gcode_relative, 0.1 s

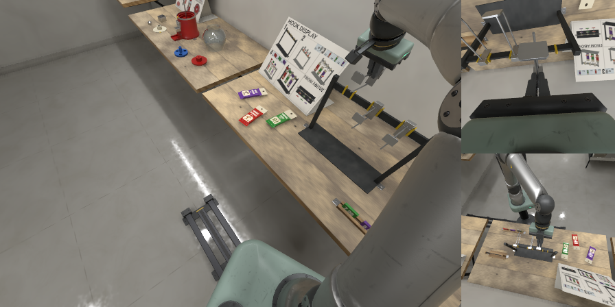R 651 78 355, 43 -24 -87, 48 88 0, 3. Base. Camera -5 186 693, 49 28 -83, 49 -87 0

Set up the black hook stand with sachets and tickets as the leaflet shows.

G91 G1 X0.0 Y0.0 Z0.0 A0.0 B0.0 C0.0 S0.1
M100 (base) 2.2 4.3 1.2
